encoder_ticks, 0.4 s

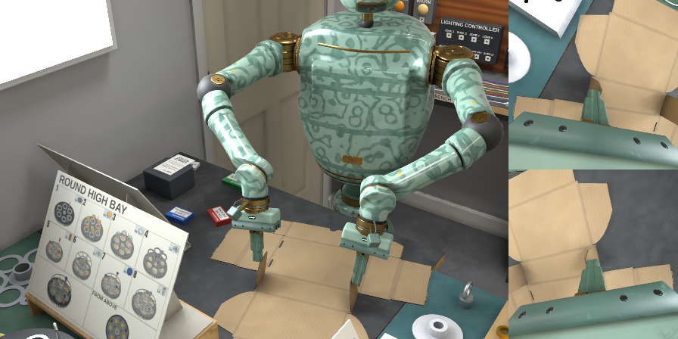R joints 94 23 -114 74 102 -60 73, 596 -130 86, 27 11 -96, 0 -99 -12, 0. L joints 88 23 -105 74 96 -66 76, 596 120 84, 28 -11 -95, 1 -99 12, 0. Torso joints 388. Base. Camera 1659 317 1000, -80 -34 -50, -37 93 -4
3113,2306,746,2892,3204,1370,2879,0,3051,2312,849,2890,3143,1298,2916,0,388,0,0,2048

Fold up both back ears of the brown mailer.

3027,2244,748,2810,3150,1478,2860,0,2962,2246,866,2799,3079,1400,2887,0,389,0,0,2048
